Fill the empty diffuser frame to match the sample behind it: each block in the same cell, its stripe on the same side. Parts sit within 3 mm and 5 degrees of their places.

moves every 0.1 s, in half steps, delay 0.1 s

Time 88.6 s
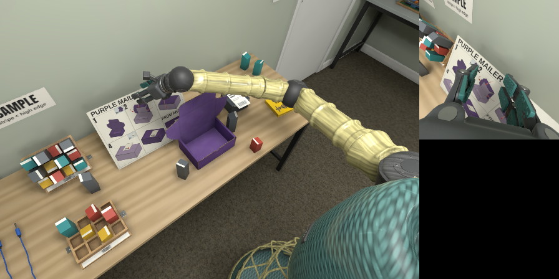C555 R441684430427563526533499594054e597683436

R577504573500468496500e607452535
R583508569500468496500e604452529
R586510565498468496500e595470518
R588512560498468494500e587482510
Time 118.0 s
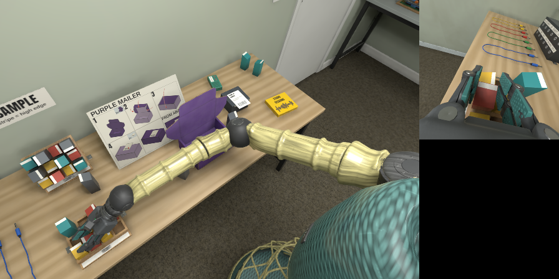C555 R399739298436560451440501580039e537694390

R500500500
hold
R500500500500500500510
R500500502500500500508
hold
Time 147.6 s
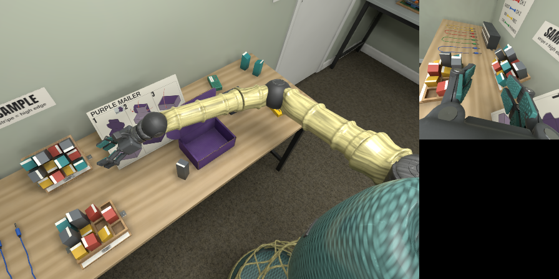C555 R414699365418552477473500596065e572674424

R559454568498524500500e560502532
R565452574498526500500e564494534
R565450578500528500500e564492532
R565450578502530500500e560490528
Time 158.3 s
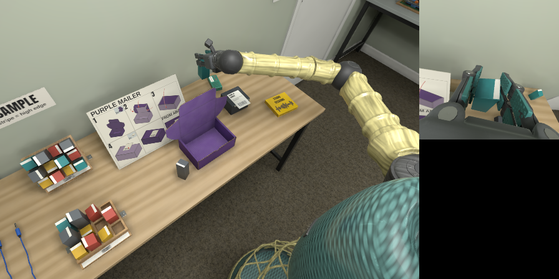C555 R498674473456552573586501551039e642666444

R434464410500468500500e460492501
R436466410500468500500e462492500
R438462410500468500500e462490500
R438464408500468500500e456492499
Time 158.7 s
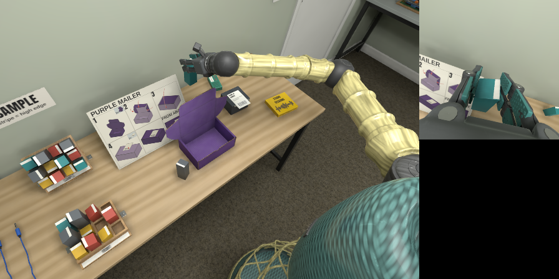C555 R484666454441552561572500569039e634664445

R438466408498470500500
R440466408500470500500
R442472406500468500500e456492497
R443484401500468502500e453502493
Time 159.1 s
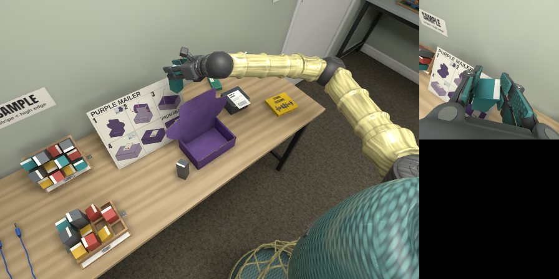C555 R471659434429552547555500584039e624661444

R443500401498468502500e453508491
R443516401500468500500e455510491
R448532403500468500500e457518489
R452542407500470500500e459526487
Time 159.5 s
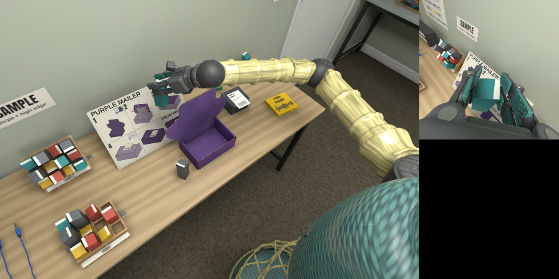C555 R460659416420552531536500593039e613662443

R454550407500470500500e459530485
R456552409500470500500e461528485
R456552407498470500500e459528483
R456552407498472500500e457526481
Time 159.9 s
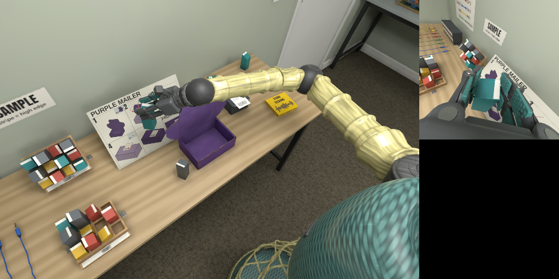C555 R449671393415552510512500599039e604668439

R458552407500472500500e455526479
R460552404500472500500e455524479
R462552406500472500500e452520477
R462552406500470500500e452520475
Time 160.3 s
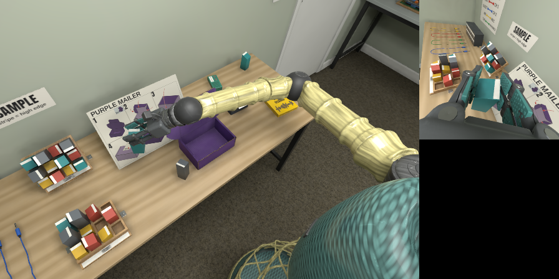C555 R440682372415552492491501600039e594673435

R464552404500470500500e450518473
R464550404500472500500e448518471
R466550402500472500500e448516469
R466550404498472500500e446512467
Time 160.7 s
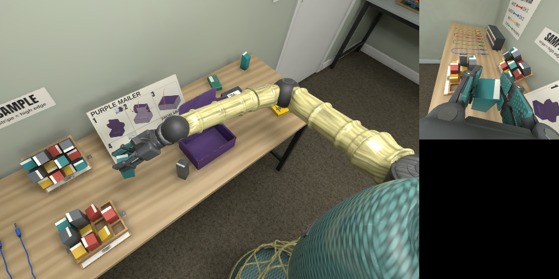C555 R432692352419552474470500595039e582677429

R468552404500472500500e444512464
R470552402500472500500
R470550402500472500500
R472550406500474500500e443508458
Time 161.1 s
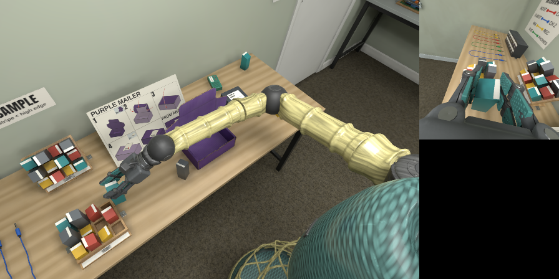C555 R425703331426552457450501587039e570679421

R477548419500478500500e451514459
R482544437500482500500e464518464
R490538465500490500500
R497532486500496500500
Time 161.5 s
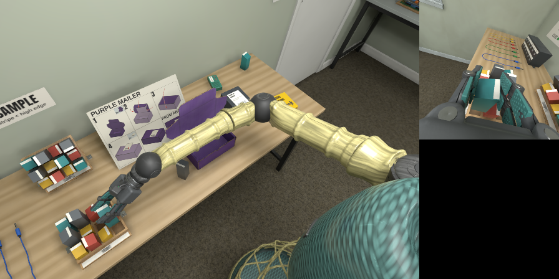C555 R420713315434552446438501578039e559682413

R502518498
R502510500
hold
hold
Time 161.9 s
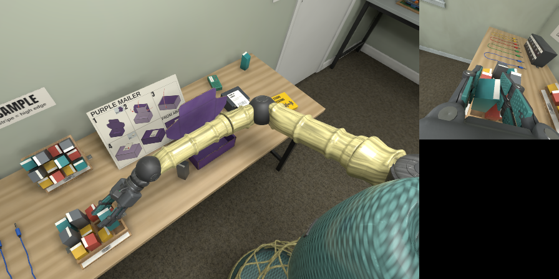C555 R420717314434552446437501578039e559684411

hold
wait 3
R500500502
hold
R500500502
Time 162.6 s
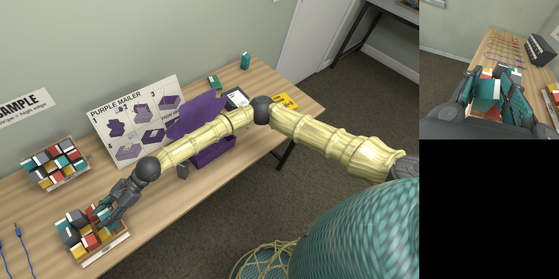C555 R420717314434552446437501578039e559684411

hold
hold
R500522500
R502542502
R502552502500502500500
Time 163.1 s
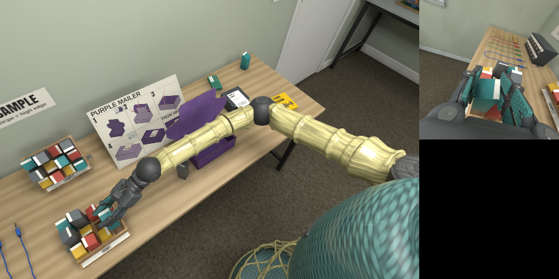C555 R420720314434552446437501578039e559685411

R500546500
R500532498e503522492
R502520500
R502512500
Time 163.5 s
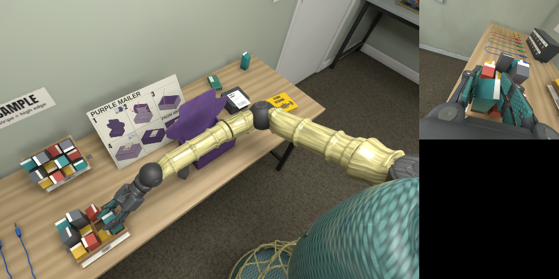C555 R420729314434552446438501578039e560690409

R500506500
hold
hold
hold
R498508502
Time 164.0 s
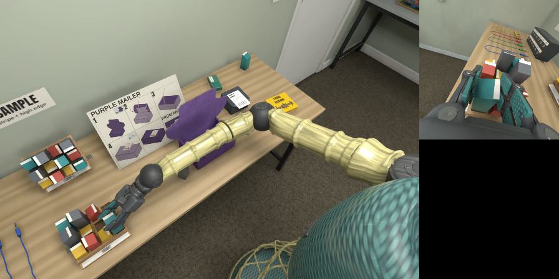C555 R420730314434552447438501578039e560691409

R498516500500498500500
R498518500
R500516500
R502518500
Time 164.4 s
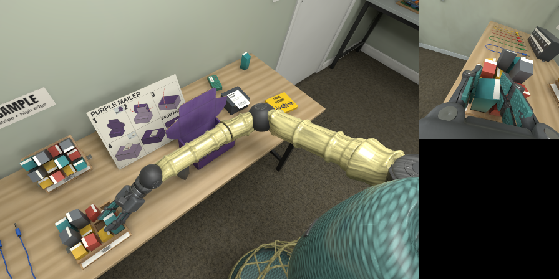C555 R420732315434552446437501578039e560692408

R500526500
R498522500
R500516500
R500510500
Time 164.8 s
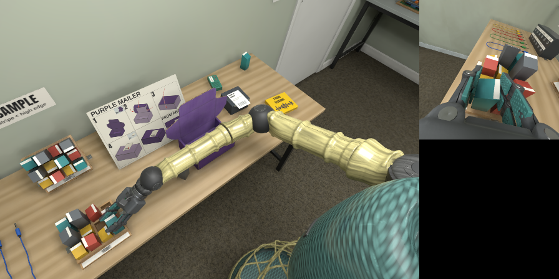C555 R420737315434552446437501578039e560693408

hold
hold
R500508500502500500510
R500508500502500500508
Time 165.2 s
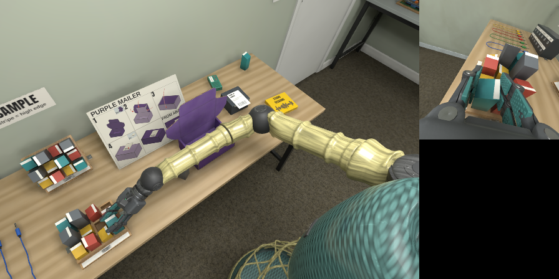C555 R420737315434552446437501578039e560693408

hold
hold
R500492500
R500470500e500494504
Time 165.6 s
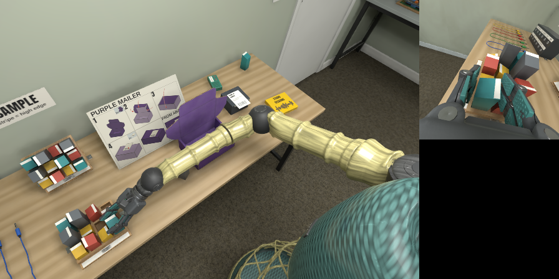C555 R420738314434552446437500578046e560694407

R498446500e499482508
R500432500
R500432498500500500519
R500446500
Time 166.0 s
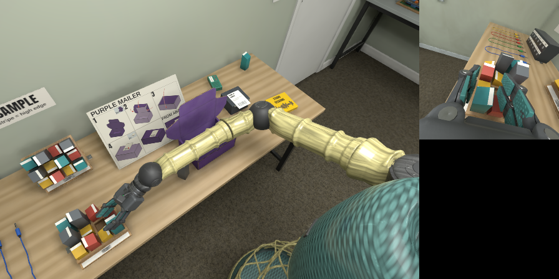C555 R420726315434552446437500578047e560690409

R500466498
R500484500
hold
hold
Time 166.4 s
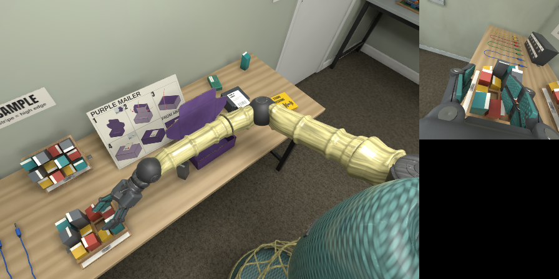C555 R420720315434552446437500578066e559685411

hold
R500500498
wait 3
B500500495
B500500481
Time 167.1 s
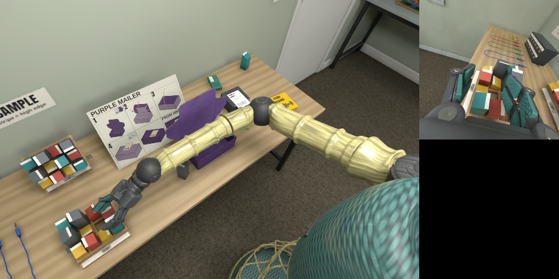C555 R420720315434552446437500578066e559685411

R502500502 B500500464
R504498506 B500500455
B500500457
B500500471
